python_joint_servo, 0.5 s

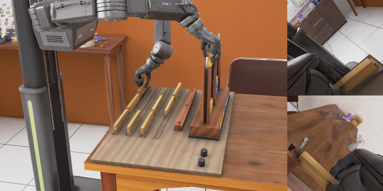R joints 103 22 -108 84 66 -64 70, 637 -64 1042, 2 -5 -100, 100 2 2, 6, tips 12 28 104, 20 46 105, 4 46 106, -9 36 47, -18 36 43. L joints 83 44 -125 111 107 -70 -121, 296 194 816, 0 0 -100, 100 4 0, 6, tips 13 -27 105, 21 -45 106, 6 -46 106, -8 -34 54, -18 -33 48. Torso joints 752. Base. Camera 828 -1475 1479, -28 88 -38, 96 29 -3
right.servo_j([1.795, 0.390, -1.880, 1.472, 1.144, -1.109, 1.217])
right.gripper.move(0.006)
right.move_thumb(0.012, 0.028, 0.104)
right.move_index(0.020, 0.046, 0.105)
right.move_middle(0.004, 0.046, 0.106)
right.move_ring(-0.009, 0.036, 0.047)
right.move_little(-0.018, 0.036, 0.043)
left.servo_j([1.450, 0.764, -2.177, 1.932, 1.869, -1.220, -2.112])
left.gripper.move(0.006)
left.move_thumb(0.013, -0.027, 0.105)
left.move_index(0.021, -0.045, 0.106)
left.move_middle(0.006, -0.046, 0.106)
left.move_ring(-0.008, -0.034, 0.054)
left.move_little(-0.018, -0.033, 0.048)
torso.move(0.752)
base.move(0.000, 0.000, 0.000)

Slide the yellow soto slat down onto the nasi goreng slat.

right.servo_j([1.614, 0.319, -1.945, 1.317, 1.108, -0.990, 1.208])
right.gripper.move(0.000)
right.move_thumb(0.013, 0.043, 0.099)
right.move_index(0.018, 0.038, 0.102)
right.move_middle(0.005, 0.039, 0.102)
right.move_ring(-0.009, 0.035, 0.047)
right.move_little(-0.018, 0.035, 0.043)
left.servo_j([1.554, 0.823, -2.176, 2.069, 1.904, -1.260, -2.046])
left.gripper.move(0.000)
left.move_thumb(0.015, -0.045, 0.098)
left.move_index(0.018, -0.036, 0.103)
left.move_middle(0.004, -0.039, 0.102)
left.move_ring(-0.008, -0.034, 0.051)
left.move_little(-0.017, -0.033, 0.045)
